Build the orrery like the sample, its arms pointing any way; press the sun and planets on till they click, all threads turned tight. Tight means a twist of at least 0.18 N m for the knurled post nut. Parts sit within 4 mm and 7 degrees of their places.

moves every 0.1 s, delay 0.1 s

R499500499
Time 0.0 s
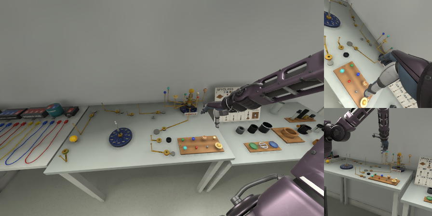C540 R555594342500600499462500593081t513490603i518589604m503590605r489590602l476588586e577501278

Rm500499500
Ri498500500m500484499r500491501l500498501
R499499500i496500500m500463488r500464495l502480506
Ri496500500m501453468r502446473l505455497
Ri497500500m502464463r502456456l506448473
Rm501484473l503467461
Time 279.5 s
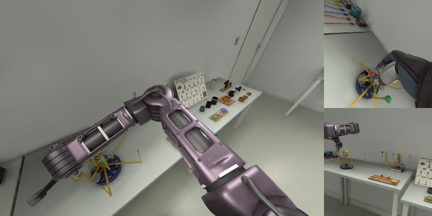C540 R422609291500600500417500556007t513525604i513552606m506537562r492534555l482533550e497550315

Rt500504500i501494500
Rt500504500i501493499
Rt500504500i501494499
Rt500504500
R500500499t500504500
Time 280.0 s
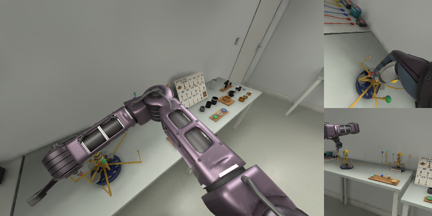C540 R422609291500600500417500556000t513531604i514543605m506537562r492534555l482533550e497550315

Rt500504500i500499500
R500501499t500505500
Rt500505498i500495498l500500499
Rt501510496i502489496m500500498r500500498l500500498
Rt500505498i501494498m500500497
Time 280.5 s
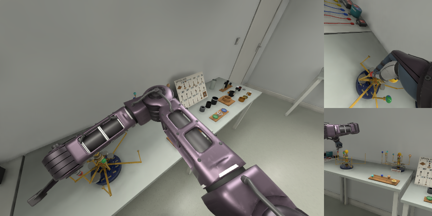C540 R422610291500600500417500556000t513534604i514542605m506537562r492534555l482533550e497551315

R500500499r500500497l501500498
R500501499m500500497l501500498
R500503499r500500498
R500506499r500501498
R500510499t501509497i502491497l500501499
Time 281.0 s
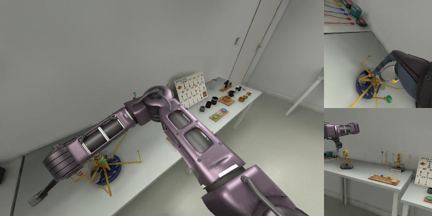C540 R422610291500600500417500556000t512534604i514542605m506537557r492534552l483533547e497551315

R500515499t502513496i502487495m500500498r500501498l500500498
R500516499t501508497i501491496l500500498e500516501
R500516499l500500499
hold
hold
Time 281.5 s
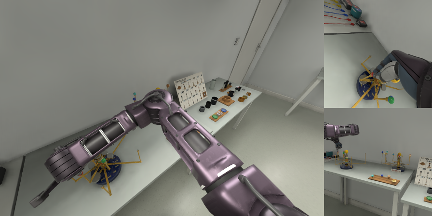C539 R421611291499600501417499556000t509533604i514541605m506537556r492535550l482534545e496554316

hold
R501503501t504506499i501495499m500500501r500500501l500500501e499495499
R503490503t503492501i499510502m500500503r500500502e502479499
R511480508t503476501i498527501m500500505r500499504e512472503
R522473515500501500500t502472500i499529501m500500505r499500503l501498503
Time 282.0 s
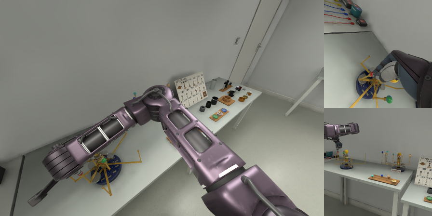C540 R424607291501600500417500556005t512526605i513549607m506537558r492534552l482534546e499547315

R534481523500502500500i499525498m500500504r499500503
R542492531500503500500r500500502l500499502
R545501534500503500500l500500501e552499516
R545505534500503500500e554500513
R545507533500503500500r500500501e554502509
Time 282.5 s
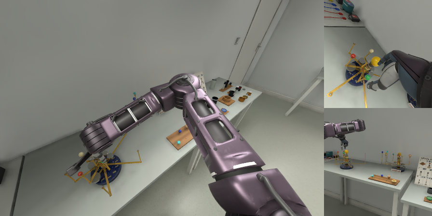C540 R443604306500600500420500560039t513504604i512574605m506537562r492534555l482532549e521544322

R544508533500503499500l500501501e554507506
R545509533500503499500e556513503
R545510533e556513499
R544510533500503500500e554510495
R544510533500503500500e551506491
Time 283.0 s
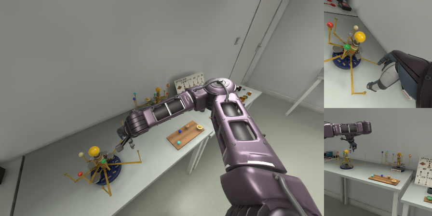C540 R465609323500600500422500563039t513504604i512574605m506537562r492534556l482533550e548550323

R543510533500503499500
R544509533500503499500
R544509533500503500500
R544509533501503500500
R544509533501503500500
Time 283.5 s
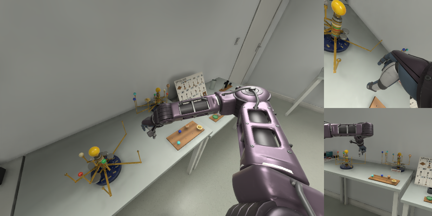C540 R487614340500600500426500567039t513504604i512574605m506537562r492534556l482533550e569553316

R544509533500503500500e529503483
R544509533500503500500e525502484
R544509534500503499500e519502487
R544510534500503499500e518503487
R544510533500503500500e512504491
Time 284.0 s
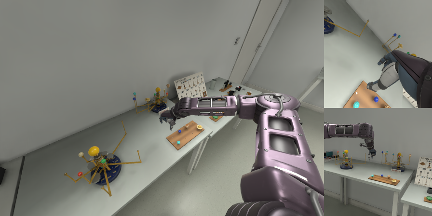C540 R509618357500600499429501571039t513504604i512574605m506537562r492534556l482533550e581554309

R544511533501503500500
R544511533
R543515532501502499500
R541518532500503500500
R539524531500503500500
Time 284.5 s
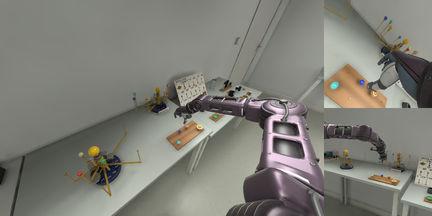C540 R530625374500600499432500574039t513504604i512574605m506537562r492534556l482533550e583558307

R537529529
R529535522501501499500
R520537514501501499500
R510532507
R503523502
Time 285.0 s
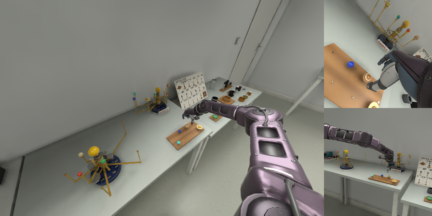C540 R544641384500600499434501575039t513504604i512574605m506537562r492534556l482533550e578569310

R500512500
hold
hold
hold
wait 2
R498498498
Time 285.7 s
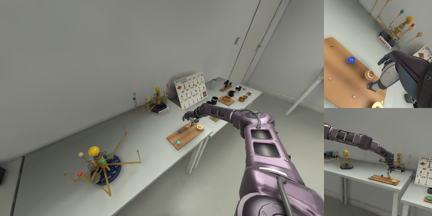C540 R544645384500600500434500575039t513504604i512574605m506537562r492534556l482533550e576571310

hold
hold
hold
R500505499t500505500i500494500
R499511498
R499515498i500494500
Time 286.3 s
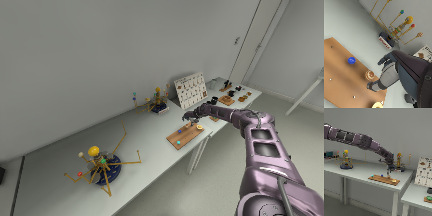C540 R544646384500600500434500575035t513506604i512571605m506537562r492534556l482533550e576573310

R498515499t500504500i500495500
R499511499t500504500i500495500
R499507499t500504500i500495500
Rt500504500i500495500
Rt500504500i500496500
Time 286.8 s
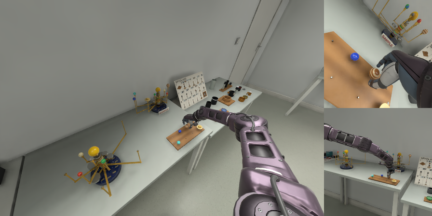C540 R543652384500600500434500575025t513512604i512563605m506537562r492534556l482533550e574576311

Rt500504500i500496500
Rt500504500i500496500
Rt500504500i500496500
Rt500504500i500496500
Rt500504500i500498500
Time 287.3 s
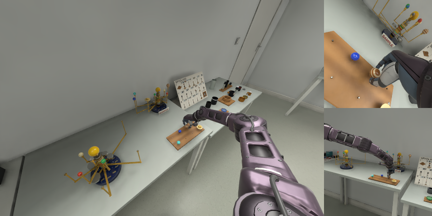C540 R543652384500600500434500575017t513518605i513558605m506537562r492534556l482533550e574576311

Ri501497499
Rt500507498i501492498m500500498r500500498l500500498
R500495499t500508498i501491498m500500497e501494501
R499487498t500509498i501491498r500500497l501500498
R495475495m500500497l501501498
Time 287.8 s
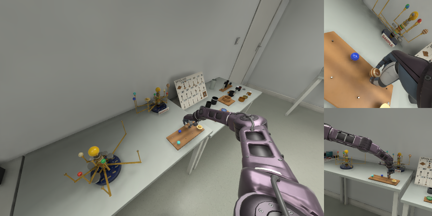C540 R543650384500600500434500575015t513519604i513557605m506537560r492534554l482533548e575574311

R488463491500499500500r500500498
R478458484500497500500m500500497r500500498l500500498
R468460478500496500500
R460465473499494500500t501509498m500500497r500500498l500500498
R456471471499494500500e502478500
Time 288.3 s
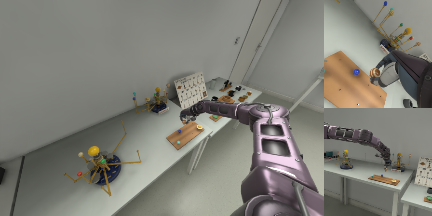C540 R532632376500600500430500572015t512519604i513557605m506537556r492534551l482533545e581561309

R453476469499494500500m500500498r500500498l500500498
R451480468500493500500
R451482467499493500500m500501498r500501498l500501499
R451483467499493500500e486488509
R451484468499493500500
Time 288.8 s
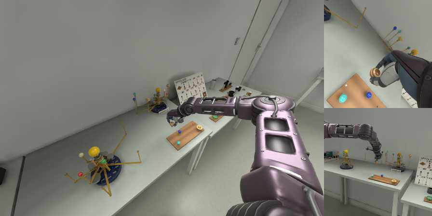C540 R509623361501600499423501563016t513519604i513557605m506538553r492535548l482534543e577554311

R451485468500493499500
R451485467500493499500r499501499l500501499
R451485467500493500500
R451485467499493500500e471491513
R451485468499493500500e466488513
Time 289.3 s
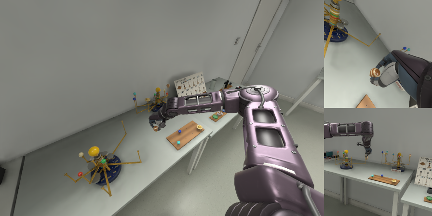C540 R485615346502600499416502554016t513519604i513557605m506538553r491536547l482535542e566550317

R451485468500493500500e464488512
R451485468500493500500e461491511
R452485468500493500500e460491509
R452486468499493500500e457490507
R451485467500493500500
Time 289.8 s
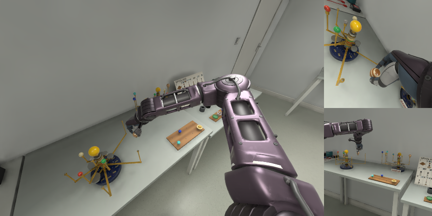C540 R461608330503600499410503543016t513519604i513557605m506538553r491536547l482535542e546544322

R452485468500493500500
R451485467500493500500
R452485467500493500500t502509499e453491496
R451485467500493500500e450490492
R452486468500493500500e451491489
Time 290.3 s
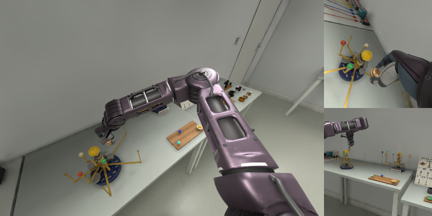C540 R438601315503600499405503532016t514519605i513557605m506538553r491536547l482535542e523539321

R451488468500493500500
R450490467500493500500
R450495466500493500500
R450501466500493500500
R455511470500494500500e456529483
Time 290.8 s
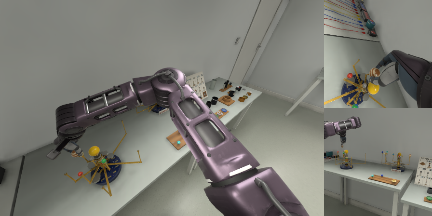C540 R414597299504600499402504521016t514519605i513557605m506538553r491536547l482535542e499540314

R464525476500495500500e467546488
R477531485e480551493
R490527493e490540497
R498518497
hold
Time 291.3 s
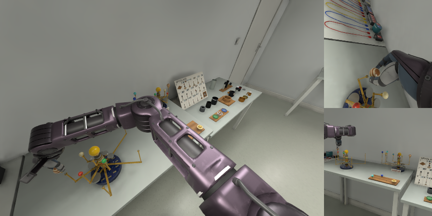C540 R404608292505600499402505517016t514519605i513557605m506538553r491536547l482535542e489558310

hold
hold
R500500500500499500500
Rt500509498
R501501500
R501503499
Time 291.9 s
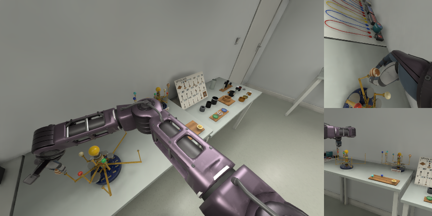C540 R404609292505600499401505516016t514519605i513557605m506538553r491536547l482535542e489559310

R501505499e500507500
R500505499e501510500
R500505500e502513500
R500505500e502511500
R500504499e502508500
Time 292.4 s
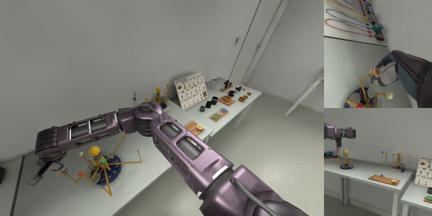C540 R404612293504600499401505516016t514519605i513557605m506538553r491536547l482535542e490564310

Re501504500
hold
hold
hold
Rt500504499i501496499
Rt500499500i500499500
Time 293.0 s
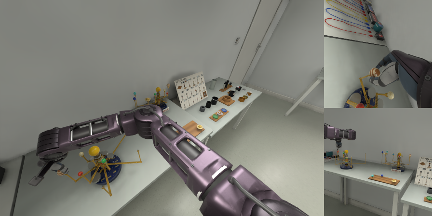C540 R404612293504600499401504516016t514519605i513557605m506538553r491536547l482535542e489564310

Rt500498500i500502500
Rt500496500i500504500
Rt500496500i500505500
Rt500497500i500504500
Rt500499500i500503500m500499504r500499504l500499501
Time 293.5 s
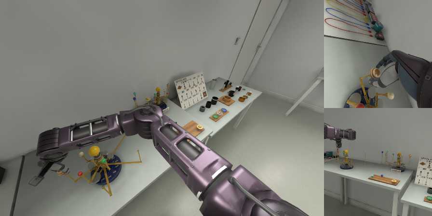C540 R404613293504600499401505516023t514514605i513562605m506538553r491536547l482535542e489564310

Rm500500505r500499503l500499503
R501494499500500501500t499501500m500500505r501498504l501498506
R502484498501500504500m499500505r500499504
R502482498501500505500m499499504l500500502
R501489498m500499504r500501503l500500501
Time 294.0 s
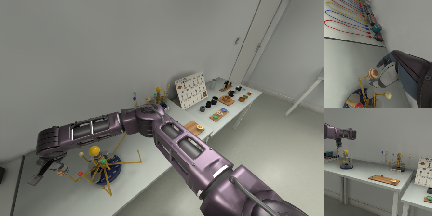C540 R404608292501600500401501516023t513515605i513563605m505537560r492534553l482533548e491563311

R500496499r500500502l500500501
Rm500500501l500499502
Rl500500501
Rl500500501
hold
hold
R501501499
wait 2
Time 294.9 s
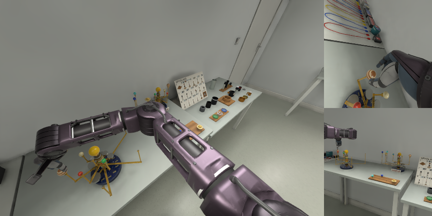C540 R404608292500600500401500516023t513515605i513564605m505537562r492534555l482533550e492563311

hold
Rt500512500i500489500
R500500499
Rt500513500i500488500
Rt500505499i500495499
Rt502518493i503482493m500500498r500500499l501500499
